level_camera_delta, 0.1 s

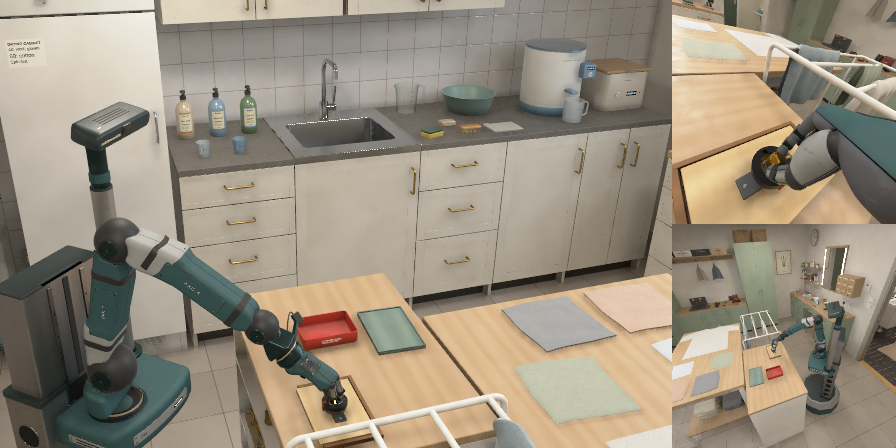R -5 1048 1325, 27 91 31, 77 -1 -64, 9, tips 15 30 125, 15 64 126, 7 45 63. Base. Camera 1104, 0 42 91, 100 0 0

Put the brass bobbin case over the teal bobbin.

R499500500505507495491t501509498i502491498m500500500 B500500500
